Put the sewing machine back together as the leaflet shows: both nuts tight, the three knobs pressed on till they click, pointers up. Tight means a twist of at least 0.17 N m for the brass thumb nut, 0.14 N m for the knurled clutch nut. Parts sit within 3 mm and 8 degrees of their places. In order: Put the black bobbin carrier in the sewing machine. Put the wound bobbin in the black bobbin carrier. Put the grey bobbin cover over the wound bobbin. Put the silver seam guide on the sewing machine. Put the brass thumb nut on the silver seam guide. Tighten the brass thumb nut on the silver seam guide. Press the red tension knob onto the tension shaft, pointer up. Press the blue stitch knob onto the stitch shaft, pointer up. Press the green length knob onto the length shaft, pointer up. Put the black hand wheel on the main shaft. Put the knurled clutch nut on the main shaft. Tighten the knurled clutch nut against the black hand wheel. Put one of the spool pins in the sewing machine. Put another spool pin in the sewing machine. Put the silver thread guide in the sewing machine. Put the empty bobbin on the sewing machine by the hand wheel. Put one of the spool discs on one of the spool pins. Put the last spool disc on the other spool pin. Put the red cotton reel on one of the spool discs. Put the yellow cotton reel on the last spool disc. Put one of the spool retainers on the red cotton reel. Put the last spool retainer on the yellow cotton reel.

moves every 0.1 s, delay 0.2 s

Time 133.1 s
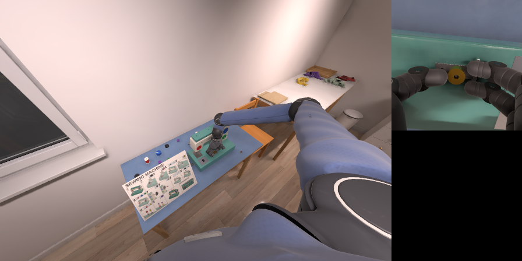C546 R540730412502600503423503437024t500476659i515523660m485522660e622589368 E480545

R500499500t500504500i500496500m500496500
R500499501t500505500i500495500m500495500
R499498501i500495500m500495500
Rt500498500i500495500m500495500
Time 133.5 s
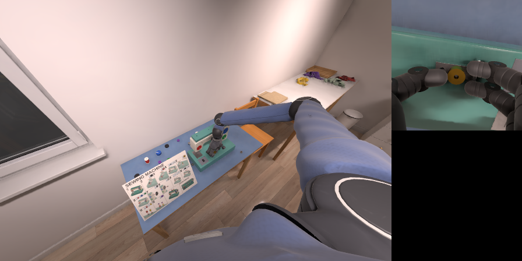C546 R540730412501600503423503437021t500478658i515521660m485521660e622589368 E480545

Ri500500499m500495500
Ri500500499m500495500
Rm500495500
Rt500504499i500497499m500498499
